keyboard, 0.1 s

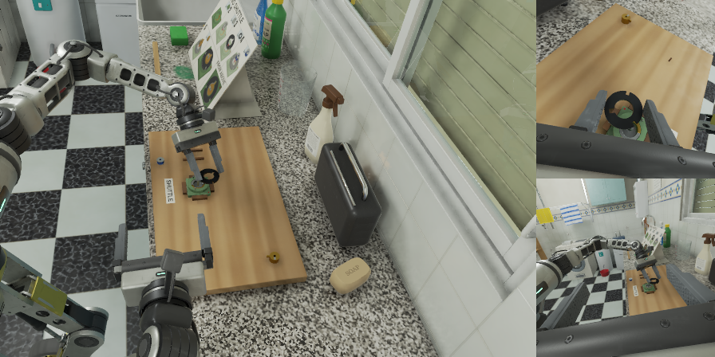R -101 570 443, -19 7 98, 98 -8 20, 110. L -59 815 823, 41 67 -62, -83 0 -56, 52. Base. Camera 1798, 8 70 71, 99 -11 0

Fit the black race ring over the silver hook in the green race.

L> a4 w1 e4 x15
